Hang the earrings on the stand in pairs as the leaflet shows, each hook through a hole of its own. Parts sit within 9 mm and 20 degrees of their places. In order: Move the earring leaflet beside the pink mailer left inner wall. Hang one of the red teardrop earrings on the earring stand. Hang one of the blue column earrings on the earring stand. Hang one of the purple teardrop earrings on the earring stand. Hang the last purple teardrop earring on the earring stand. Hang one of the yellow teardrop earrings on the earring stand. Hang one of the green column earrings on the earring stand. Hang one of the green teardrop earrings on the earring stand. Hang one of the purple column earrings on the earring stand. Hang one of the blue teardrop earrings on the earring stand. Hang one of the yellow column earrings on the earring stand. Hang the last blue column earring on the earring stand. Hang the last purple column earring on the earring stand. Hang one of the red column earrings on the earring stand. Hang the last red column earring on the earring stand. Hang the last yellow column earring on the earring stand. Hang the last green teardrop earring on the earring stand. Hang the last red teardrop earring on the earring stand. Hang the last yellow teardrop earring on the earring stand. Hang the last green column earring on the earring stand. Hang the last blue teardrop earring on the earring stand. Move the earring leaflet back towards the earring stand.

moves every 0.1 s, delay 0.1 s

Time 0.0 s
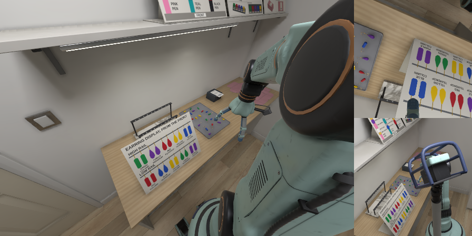C544 R567604346500600501415500447142t500418647i571541647m429541647e538509269

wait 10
B500499500
B500497500
B501494501
B501491502
B501488502
B501486502
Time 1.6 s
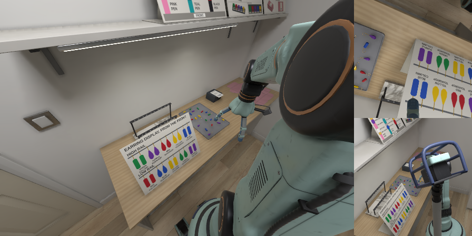C544 R567604346500600501415501447142t500418647i571541647m429541647e538509270

B502483502
B502481502
B503478503
B503475504
B503473504
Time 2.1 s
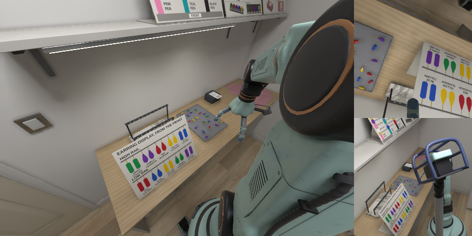C544 R567604346500600501415501447142t500418647i571541647m429541647e538509269

B503471504
B503470504
B503468504
B504466505
B504464505
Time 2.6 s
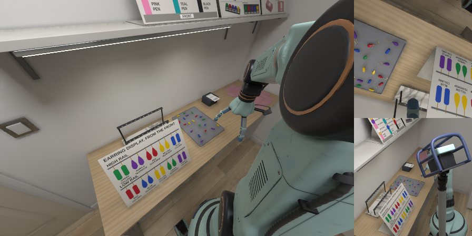C544 R567604346500600501415501447142t500418647i571541647m429541647e538509269

B504463505
B504463505
B504461505
B504461505
B505461506
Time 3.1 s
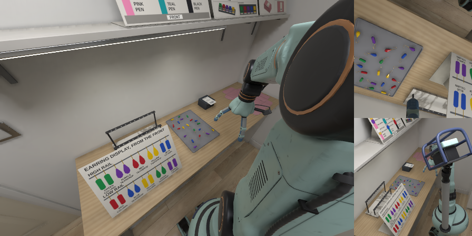C544 R567604346500600501415501447142t500418647i571541647m429541647e540509271

B505461506
B504460506
B504461505
B504462505
B504463505
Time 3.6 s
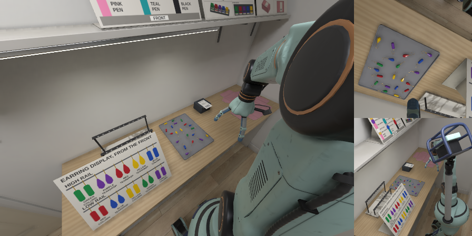C544 R567604346500600501415501447142t500418647i571541647m429541647e537509269

B504464505
B504465505
B504466505
B504467505
B503469504
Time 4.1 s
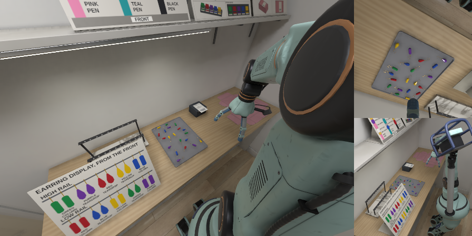C544 R567604346500600501415501447142t500418647i571541647m429541647e539509271

B503472504
B503473504
B503476503
B502478503
B502480503
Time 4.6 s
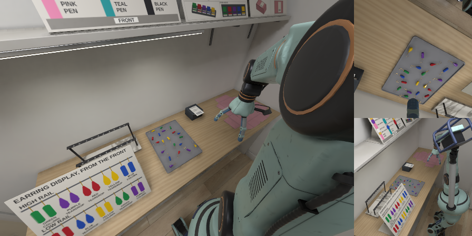C544 R567604346500600501415500447142t500418647i571541647m429541647e538509270

B502483502
B502485502
B501488502
B501491501
B501494501
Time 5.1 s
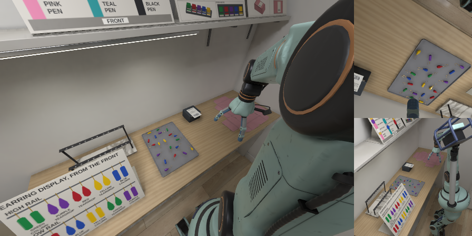C544 R567604346500600500415500447142t500418647i571541647m429541647e538509269

hold
hold
hold
hold
hold
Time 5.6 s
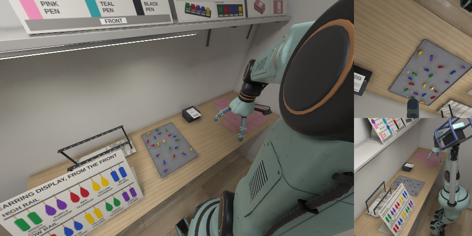C544 R567604346500600501415501447142t500418647i571541647m429541647e538509269

hold
hold
R488501497499497500500t500505500i495497500m505497500
R474503493499495501500t500512500i490494500m510494500
R461504489498495501500i490494500m510494500
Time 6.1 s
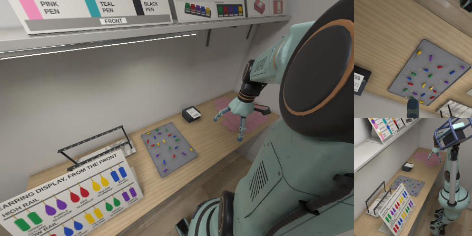C544 R565604345500600500416500445142t500419647i570540647m430540647e537509269

R451504486496496501500t500510499i491495499m509495499
R443504485495498501500t500506500i491495500m509495500
R439505484495500501500t500505500i490495500m510495500
R439504484495502500500t500505500i490494500m510494500
R437504483494504499500t500507500i490494500m510494500
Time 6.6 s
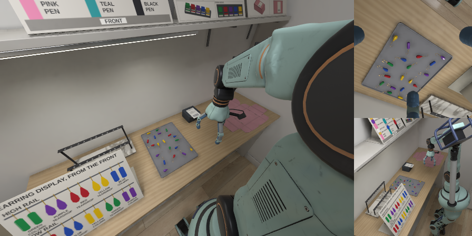C544 R537606338500600493419496441111t500434647i554531647m446531647e537509262

R438503484494507498500t500508500i490494500m510494500
R438503484495509497500t500508500i490494499m510494499
R436503483496512495500t500508500i490494496m510494496
R437502484498514494500t500508500i494497498m506497498
R437501484500517493500t500509500i495497495m505497495
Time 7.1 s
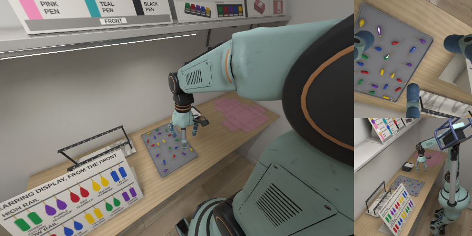C544 R500608328506598484410499456077t500447647i537521645m463521645e535510271

R436501484501520493500t500510498
R436501483503523493500t500505498i499499499m501499499
R436500483505526493500t500507499i490494496m510494496
R437499483506528495500t500503497i500500499m500500499
R437499484507529496500t500508499i493496498m507496498
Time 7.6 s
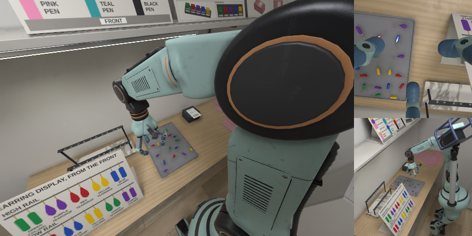C544 R469608319514598485401513491063t500457645i533519641m467519641e523513279

R437499484508530497500t500515496i487493495m512493495
R437499483509531498500t500501500i501500500m499500500
R436499482509531500500t500502499i498499499m502499499
R437499483508530502500t500492498i511506503m489506503
R438500483507529504500t500496498i508505502
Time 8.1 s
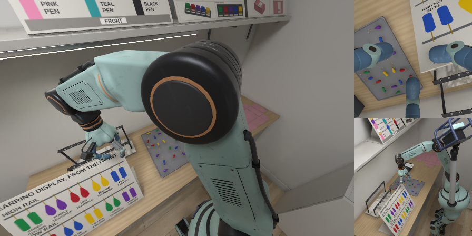C544 R434608310514599493413516546047t500466643i526515639m474515639e503521282

R438501484506527505500t500496499
R440502485505524506500m497502501
R446503486504519506500
R456505488503513506500
R467507492502507505500
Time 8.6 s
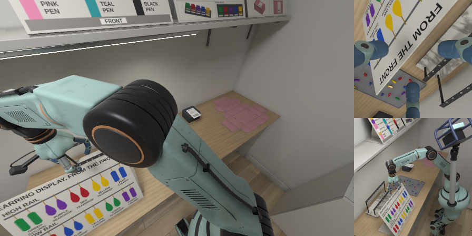C544 R400608300504600499444503583061t500461641i534519641m466519641e481536280

R479508496
R487509497
R494506499
R498502500
hold
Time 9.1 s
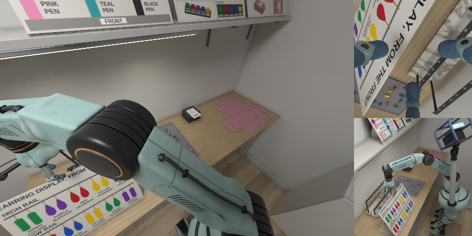C544 R391612298500600500448500585061t500461641i534519641m466519641e476541279

hold
R497511495t500502498i496497494m504498494
R494522491500501500500t500506493
R496524491i496498494m504498494
R501521494t500503495i496498496m504498496
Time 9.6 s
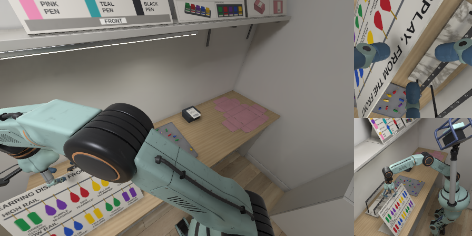C544 R389618296500600500448500586053t500466637i530517635m470517636e474542279

R503516495t500500499i496498498m504498498
R503512495t500500499i496498499m504498499
R503508496t500501499i495497500
R502505497t500503499i495497500m505497500
R501503497t500504499i495497500m505497500
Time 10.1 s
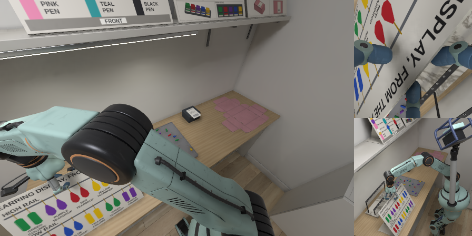C544 R391625293500600500448500586043t500468633i524514633m475515633e474542278

R501502498i495497500m505497500
R501502499t500503500i495497500m505497500
R501501499t500506500i495497500m505497500
R501500499i495497500m505497500
Rt500505500i495497500m505497500
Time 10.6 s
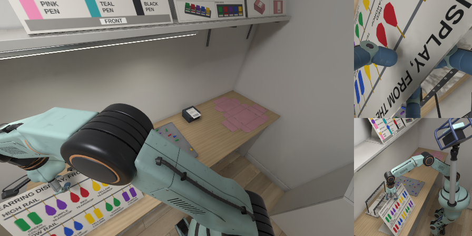C544 R391626292500600500448500586028t500474633i517510633m482510633e475541278

R501500499t500504500i495497500m505497500
Rt500505500i495497500m505497500
Rt500505499i495497499m505497499
R501500499t500505499i495497499m505497499
R501500498t500505500i495497499m505497499
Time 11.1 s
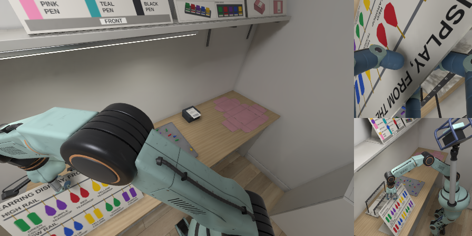C544 R392626292500600500448500586013t500481633i510506633m489507633e475541277

Rt500504501i495497500m505497500
Rt500504501i495497500m505497500
Rt500500499i499499499m501499499
Rt500503497i495497495m505497495
hold
R501499499t500505498i494496496m506496496
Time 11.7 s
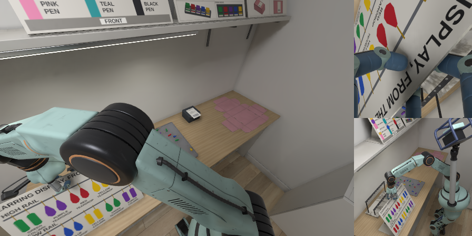C544 R392626292500600500448500586005t500485633i507505633m493505633e475541277

R504496494
R507492489
R509491485
R510491483
R510492483
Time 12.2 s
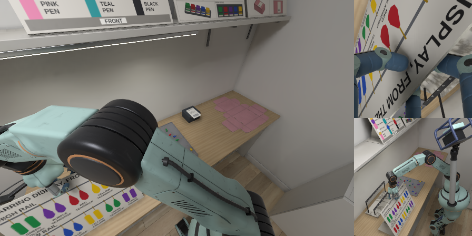C544 R394623287500600500448500586004t500486633i506504633m493504633e478537275

R510493484
R506495490t500505497i493496495m506496495
R502498497
Rt500506497i492496494m508496494
hold
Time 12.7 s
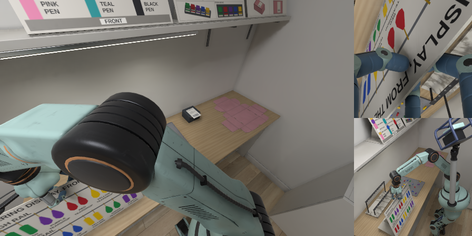C544 R398620281500600500448500586003t500487633i506503633m493504633e482533273

R501499499t500507496i491495493m509495493
R505497493i490494492m510494492
R509495486
R511494483t500508495i488494491m512493491
R510494483t500509494i488494490m512493490
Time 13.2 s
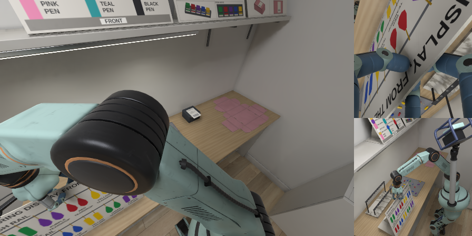C544 R401619277500600500448500586002t500487633i506503633m493503633e485530271

R506497490i487494490m513493490
Rt500510494i486493489m514493489
R500499500t500510493i486493489m513493489
Rt500511493i485492488m514492488
R501498499t500511492i485492487
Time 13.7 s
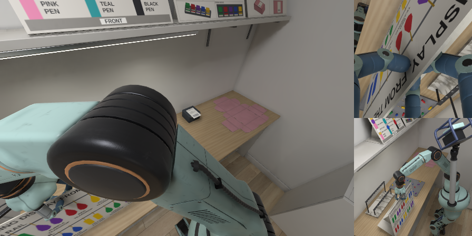C544 R403618273500600500448500586000t500488633i505503633m494503632e486529270

R504494494
R509489490
R517483498
R526480511
R534484520
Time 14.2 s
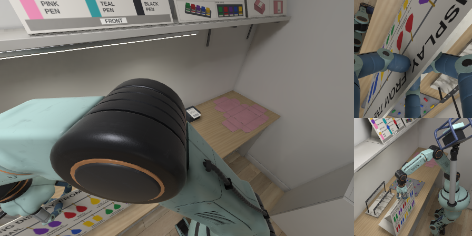C544 R407614271500600500448500586000t500488633i505503633m494503633e491525269

R540490524
R543494526
R544496527
R546497528
R547497528
